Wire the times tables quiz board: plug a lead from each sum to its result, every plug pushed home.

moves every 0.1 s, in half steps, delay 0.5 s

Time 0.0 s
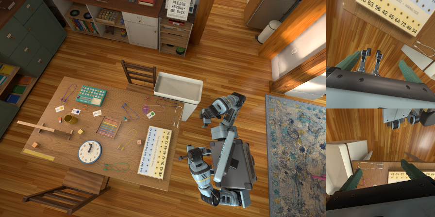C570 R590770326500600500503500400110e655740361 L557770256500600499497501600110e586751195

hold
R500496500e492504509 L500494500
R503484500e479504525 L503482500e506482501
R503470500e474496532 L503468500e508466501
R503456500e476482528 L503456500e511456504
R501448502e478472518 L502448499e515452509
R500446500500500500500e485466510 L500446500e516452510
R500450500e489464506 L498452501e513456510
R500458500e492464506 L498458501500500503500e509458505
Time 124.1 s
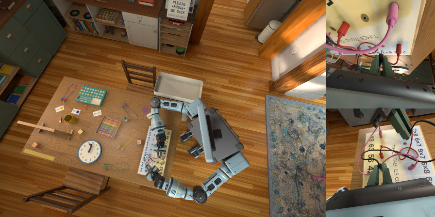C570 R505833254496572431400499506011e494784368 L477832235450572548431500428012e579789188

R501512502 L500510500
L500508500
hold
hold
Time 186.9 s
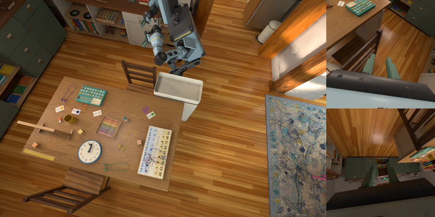C570 R445776596431571482525500403031e487741683 L453776527432571482474500597032e503747461

B554473530
B556471531
B558470532
B559469534
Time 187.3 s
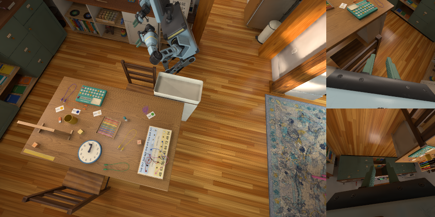C570 R424776594433571477533500405031e460741684 L438776525433571477467500594032e492747463

B561469535
B563468536
B565468536
B566467537
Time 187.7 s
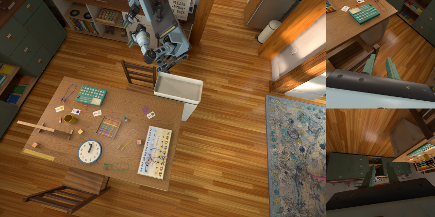C570 R398776589435571471541500409031e427741682 L418776522436571471459500591032e478747464

B567466537
B567466538
B568466538
B568465539
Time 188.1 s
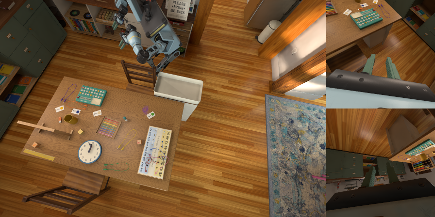C570 R370776580439571464550500414031e389741676 L397776515439571464449500586032e463747465

B568465539
B568466538
B568466538
B568466538
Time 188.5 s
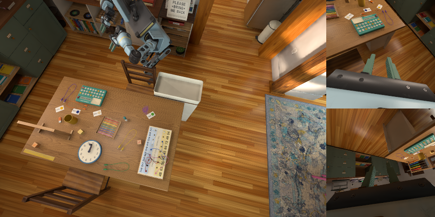C570 R344776570443571459559500419031e349741665 L377776508443571458441500581032e446747464

B567466538
B566466537
B565467537
B564468536
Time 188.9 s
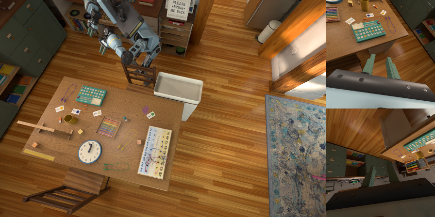C570 R312776552448571451569500427031e309741649 L352776495449571451431500573032e429747460

B563468535
B561469534
B559470534
B557471532
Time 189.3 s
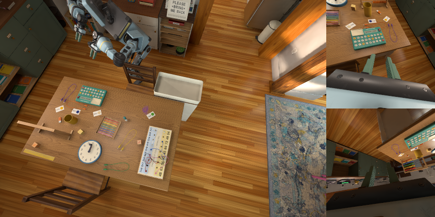C570 R286776533454571446576500436031e272741629 L333776481455571446423500564032e412747455

B555472531
B552473530
B550474528
B547475526
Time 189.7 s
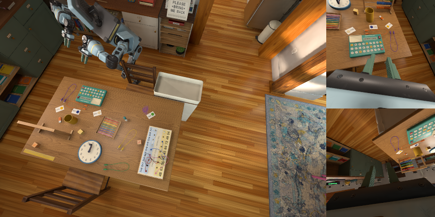C570 R264776512460571441583500444031e239741606 L316776465461571442417500556032e397747448

B544477525
B541478524
B539480522
B536481520
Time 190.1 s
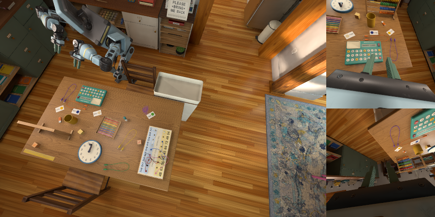C570 R248776495465571438587500451031e213741583 L304776452466571439413500549032e385747441

B532483518
B529485517
B525487515
B522488512
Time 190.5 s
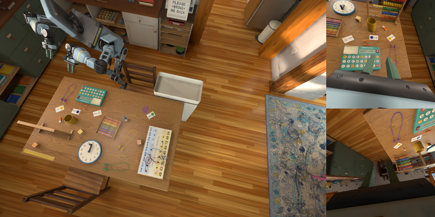C570 R235776478470571436591500458031e193741563 L294776440471571436409500542032e375747435

B518490510
B515492508
B511494507
B507496504
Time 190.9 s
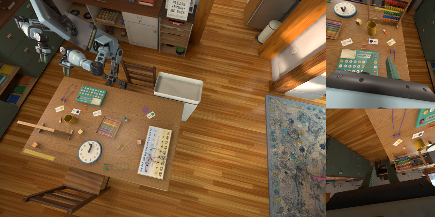C570 R225776463474571434593500464031e179741548 L286776429475571434407500536032e369747429

B503498502
hold
hold
hold
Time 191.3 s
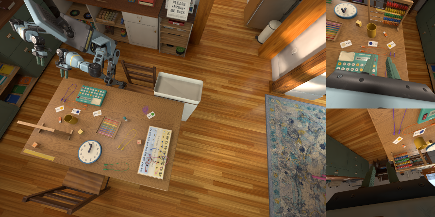C570 R221776456476571433594500466031e172741538 L283776423477571434406500534032e365747426

hold
R497500497 L497500497
R488494479 L492496484
R475486454 L482490466
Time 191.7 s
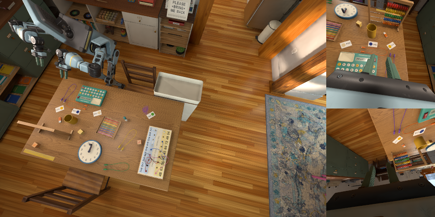C570 R220776455476571433594500467031e170741536 L282776423477571434406500533032e364747425

R462476425 L470482445
R457474411 L464480431
R476508405e519506451 L466494424e487504497
R503548409 L470514426
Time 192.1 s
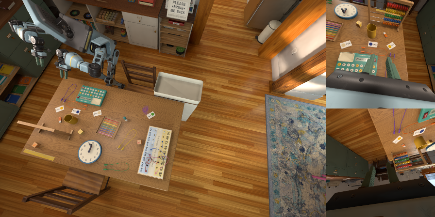C570 R220776454476571433594500467031e170741536 L282776422477571434406500533032e364747425

R523580418 L479548437
R535596429 L488578448
R540604438 L496592457
R542604444500502500500 L498592463498502501500e509544492
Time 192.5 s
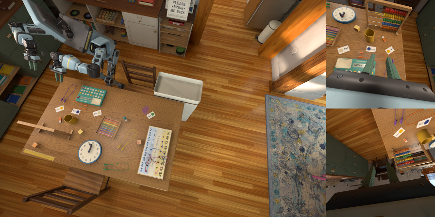C570 R212772438476571433594500467031e172742531 L276773410477571434406500533032e362748425

R542604447e522528461 L498594466e509542495
R542606447e542552442 L500594466e507546496
R540606448 L502596467e502550496
R539610453 L500594469e500548497
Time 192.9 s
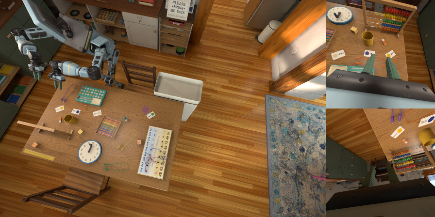C570 R218789421476571434594500467031e177748517 L272785397477571434406500533032e360754423

R531604459 L500586472500502500500e502542499
R527602467 L501578476e497538500
R518582478 L500560482e500530500
R511564488 L501546489e500520500
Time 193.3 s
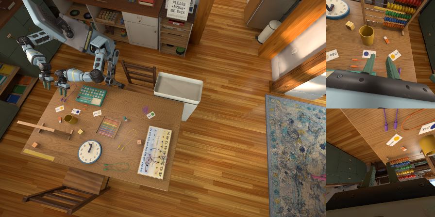C570 R227812410476571434594500466031e186758503 L272805389476571433406500534032e362764422

R503534497 L501524494e500510500
Le500502500
R500500500
R500500500
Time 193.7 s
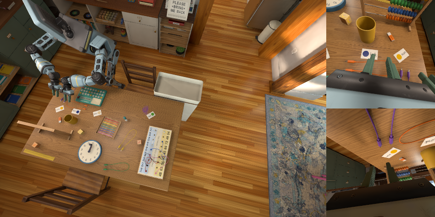C570 R233834402476571434594500466031e196772494 L272823383476571434406500534032e362773421

R500504500
R501520504
R505538506499502498500
R505546506
R503542503498500501500
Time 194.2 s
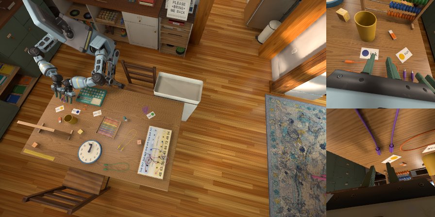C570 R234840401476571434594500466031e198777492 L272827382476571434406500534032e362776421

R501532502
R501524502
R500512500
hold
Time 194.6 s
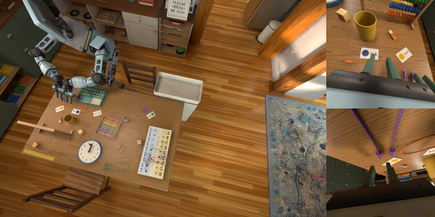C570 R235844402476571434594500465031e198780492 L272827382476571434406500534032e362776421

hold
R500504500
R500506500
R500506500
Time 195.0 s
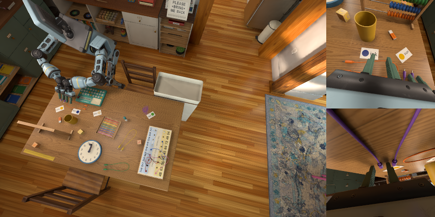C570 R235851402476570433594500466031e200784492 L272827382476571434406500534032e362776421

hold
hold
R499506498
R499504496502500499469
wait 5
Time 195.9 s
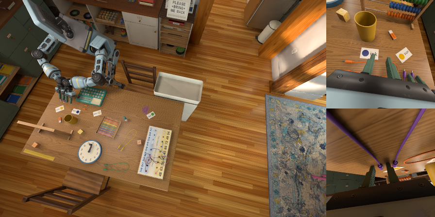C570 R235852402476570433594500466031e200785492 L272827382476571434406500534032e362776421

R497500500
R490478503
R472454510 L496500501
R441440523 L479500512
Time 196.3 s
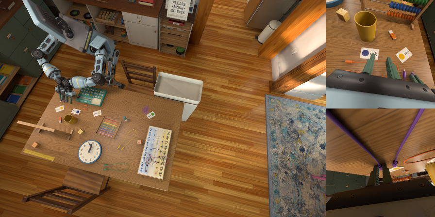C570 R235852402476570433594500465011e200785492 L272827382476571434406500534032e362776421

R410442536 L456504526500498500500
R394450541 L429510540500488500500
R394462541 L408516552500478500500e377518511
R410474536 L402528558500474500500e363520523
R432484528 L411538553500474500500e372526533
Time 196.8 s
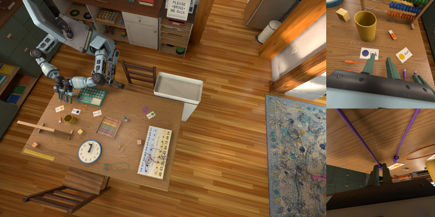C570 R233849402476571433594499466011e197782493 L272827382476571434406500534032e361776421

R462492516 L440548537500484500500e413532530
R484496506 L465546521e457528520
L488532507
hold
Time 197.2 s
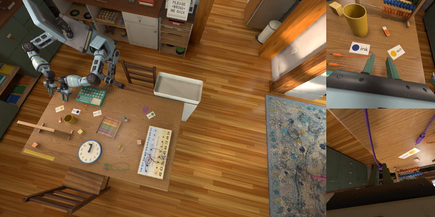C570 R211837410476570433594500466011e181773506 L258829390481571432404500527032e345779422

hold
hold
L497520503500494500500
L497542505500488500500
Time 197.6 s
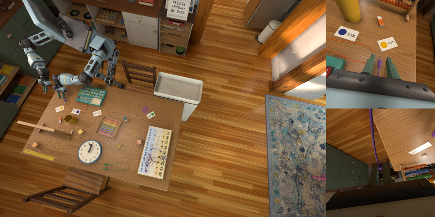C570 R202834414476571433594499466011e176771513 L244838398490571430401500514032e325785428

L497548505500488500500
L497542503
R500498500 L498532501
L500524500
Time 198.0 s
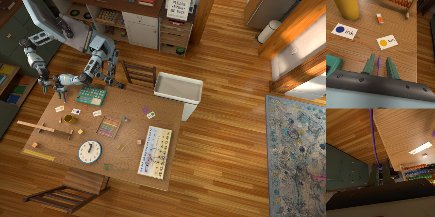C570 R201834414476571433594500465011e176771513 L244840398490571430401500514032e324785428

L500512500
hold
hold
hold
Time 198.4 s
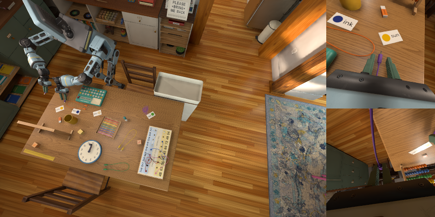C570 R201834414476571433594500465011e176771513 L243850399495571430400500508032e320791431

L500504500e497494500
L500506500
hold
hold
L500506497
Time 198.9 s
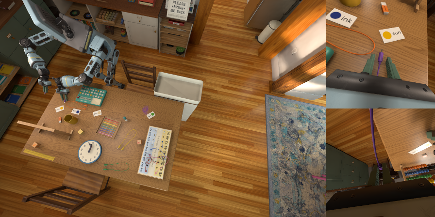C570 R201834414476571433594500465011e176771513 L243852399494571430400500508032e320793431

L499504493501500502468
hold
hold
L499504496500500500500
L500498497
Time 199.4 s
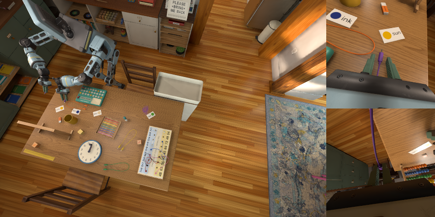C570 R201834414476571433594500465011e176771513 L243852399495570429400500508032e320792431

R500492500 L502474499
R503480503 L503446500503498500500
R505454512504504499500 L508424506514490501500
R508434519507510496500 L516416513528482500500e505452488
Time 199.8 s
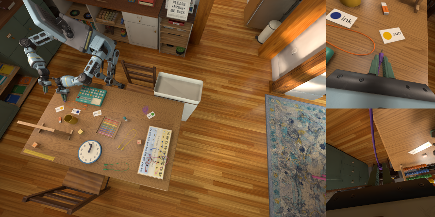C570 R202834414476571433594500465011e176771513 L243852399494571430400500508012e320792431

R509432524518520490500 L522408521541474500500e502448490
R510440528528530484500 L530404527551468502500e508452491
R512440534536538478500 L539404535558466507500e514460489
R518436540540544472500 L548404543560464510500e531456484
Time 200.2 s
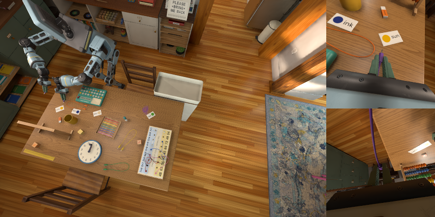C570 R201833414476571433594500466011e175770513 L243848398495571430400500507012e321790430

R523432546540548467500 L554404549558464514500e546438480
R527432548538548464500 L555402551557462518500e563430479
R530432548535548461500 L553404552558462522500e577450480
R532434549531548459500e512476498 L553404552557462525500
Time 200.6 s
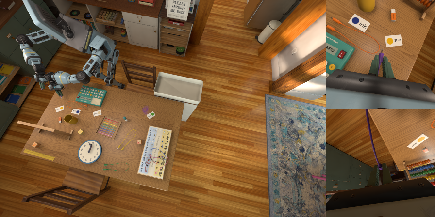C570 R203819419472580446588499452011e177761513 L247827403504588452401499489012e322780428

R534434550526548456500 L554404549553462529500
R535434552521548454500 L552402548551462533500
R535438552517548452500 L549404547548464536500
R537436548513548450500 L548408543543466537500
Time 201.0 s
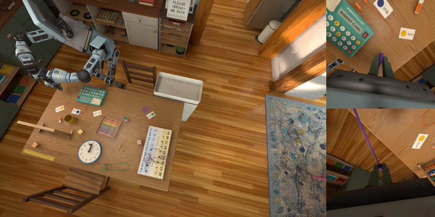C570 R207805428480596480567499426011e183752508 L258806413501600494407499463012e332768424

R537438548509548448500 L542420535537470532500
R537438548505548449500 L534436529527476527500
R535440546500548450500e451510579 L520460517517486517500
R533444543495544453500 L509480508509494508500
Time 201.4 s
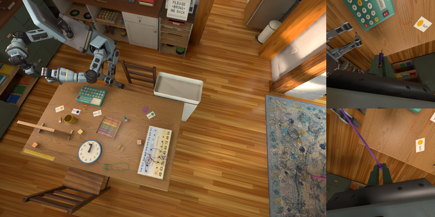C570 R214790439509600503536499407011e183749510 L269785423476593528421499438012e351766421

R528452537492538460500 L503494503
R523462531493530470500
R514478517496516483500
hold
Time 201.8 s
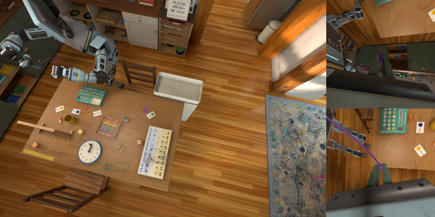C570 R221778448541591502505499400011e174750520 L277769431450576542435500424012e369770422

hold
hold
hold
hold
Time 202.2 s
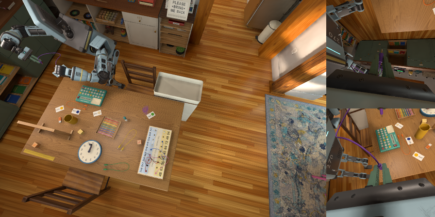C570 R227767457565574483474500403011e166753536 L279765433444571543439500421012e372770423

hold
hold
B497502504
B493504511
